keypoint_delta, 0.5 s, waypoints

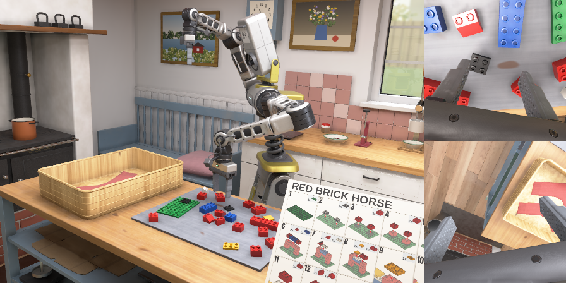R -104 82 1854, 0 100 0, 5 0 -100, 110. L 53 540 1385, 0 100 0, -59 0 81, 64. Base. Camera 618, 1 24 97, 100 -3 0

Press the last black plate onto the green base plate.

R500500500 L529513493507500503495500495 B500500500
